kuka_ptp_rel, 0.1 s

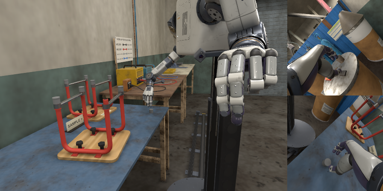R joints -45 53 9 88 109 -51 -107, 208 -450 791, 1 2 -100, 41 91 2, 46, tips 15 17 124, 24 77 125, 6 78 125, -10 40 66, -21 39 60. L joints -49 141 -51 136 -13 -87 -172, 287 603 1104, 28 49 -82, -61 -57 -55, 40, tips 15 -19 124, 23 -74 126, 6 -75 125, -10 -40 66, -21 -39 60. Torso joints 850. Base. Camera 462 830 1201, -15 -96 -25, -98 17 -4

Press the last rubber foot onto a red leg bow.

R: PTP_REL {A1 0.07, A2 -0.08, A3 -0.01, A4 -0.19, A5 0.06, A6 -0.19, A7 -0.27}
R: GRIP(46.1)
L: GRIP(40.6)
